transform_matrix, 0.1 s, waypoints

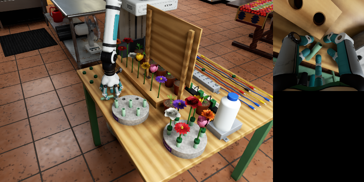R 398 -405 823, 0 0 -100, 90 -43 0, 50, tips 0 -33 147, 31 -10 146, 20 27 146, -20 27 146, -31 -10 147. Base. Camera 1276 -750 1578, -68 40 -61, 50 87 1
matrix: 0.432 0.902 -0.003 0.398 0.902 -0.432 0.001 -0.405 0.000 -0.003 -1.000 0.823; gripper: 0.050; thumb: 0.000 -0.033 0.147; index: 0.031 -0.010 0.146; middle: 0.020 0.027 0.146; ring: -0.020 0.027 0.146; little: -0.031 -0.010 0.147
base: 0.000 0.000 0.000

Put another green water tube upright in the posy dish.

matrix: 0.432 0.902 -0.001 0.398 0.902 -0.432 0.000 -0.406 0.000 -0.001 -1.000 0.815; middle: 0.019 0.027 0.146
base: 0.001 0.000 0.000
